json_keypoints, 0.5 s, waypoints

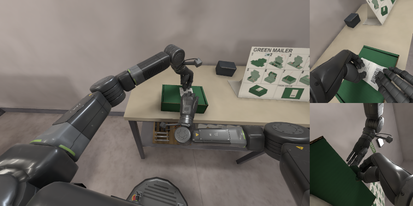R 538 -58 977, 91 -21 -34, 38 17 91, 0, tips 15 42 123, 20 53 124, 4 51 125, -12 48 120, -27 50 109. L 600 -45 990, -20 -13 -97, -86 50 11, 15, tips 15 -32 124, 21 -62 125, 4 -62 125, -12 -63 121, -28 -64 109. Base. Head 13 45. Camera 92 18 1384, 66 16 -73, 23 -97 -1
{"right": {"points": [428.7, -32.7, 1018.4, 534.7, -60.0, 968.1, 542.3, -56.5, 986.3], "thumb": [14.5, 41.6, 123.4], "index": [20.2, 52.5, 124.3], "middle": [4.3, 51.1, 125.0], "ring": [-11.7, 47.6, 120.5], "little": [-27.1, 50.3, 109.4]}, "left": {"points": [624.1, -29.0, 1106.4, 584.7, -35.9, 991.9, 614.8, -53.3, 987.9], "thumb": [14.8, -32.0, 124.0], "index": [21.2, -61.9, 125.1], "middle": [4.4, -62.1, 125.4], "ring": [-12.3, -62.6, 121.3], "little": [-27.9, -64.3, 109.2]}, "base": [0.0, 0.0, 0.000], "head": [0.229, 0.782]}

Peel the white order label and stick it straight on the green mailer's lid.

{"right": {"points": [429.0, -32.9, 1018.0, 535.0, -60.3, 967.7, 542.6, -56.8, 985.9], "thumb": [13.9, 54.7, 118.4], "index": [19.8, 41.6, 119.5], "middle": [4.7, 44.3, 121.3], "ring": [-11.6, 47.0, 120.2]}, "left": {"points": [629.5, -41.4, 1086.0, 591.0, -48.7, 971.2, 621.3, -66.1, 967.5], "thumb": [14.9, -32.0, 124.0], "index": [21.2, -62.0, 125.2], "middle": [3.7, -62.3, 125.5], "ring": [-12.3, -62.7, 121.5]}}
